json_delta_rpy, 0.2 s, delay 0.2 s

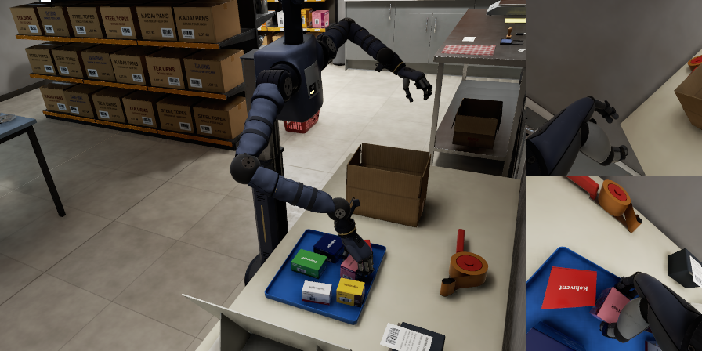R 414 -427 794, -26 3 -97, 95 -15 -26, 51, tips 16 13 124, 21 79 125, 4 79 125, -12 77 122, -27 75 109. L 460 302 1112, 33 -9 -94, -91 24 -34, 50, tips 15 -14 125, 24 -79 125, 6 -79 125, -10 -40 66, -21 -39 60. Base. Camera 723 -1507 1786, -43 76 -49, 89 45 -9

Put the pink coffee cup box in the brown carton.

{"right": {"position": {"x": 0.3, "y": 0.8, "z": 45.6}, "grip": 0.38}, "left": {"grip": 0.53}}
